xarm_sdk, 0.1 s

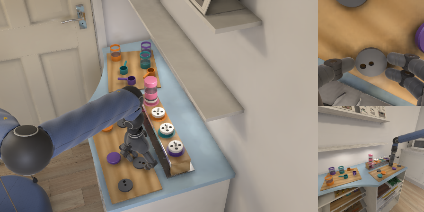R 683 -518 18, 6 4 -100, -40 92 1, 53, tips 0 -39 163, 15 36 163, -15 37 165. Camera 363 -1403 1152, 31 68 -66, 90 -43 -1
arm.set_servo_cartesian([682.7, -517.6, 18.0, 179.2, 4.0, -156.5])
arm.set_gripper_position(295)
arm.move_thumb(0.0, -39.1, 163.1)
arm.move_index(15.2, 35.9, 163.2)
arm.move_middle(-15.2, 36.7, 164.6)

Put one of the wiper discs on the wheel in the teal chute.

arm.set_servo_cartesian([682.2, -516.7, 11.5, 178.9, 4.0, -156.5])
arm.set_gripper_position(265)
arm.move_thumb(0.0, -37.1, 160.7)
arm.move_index(15.2, 31.8, 160.2)
arm.move_middle(-15.2, 32.7, 160.5)
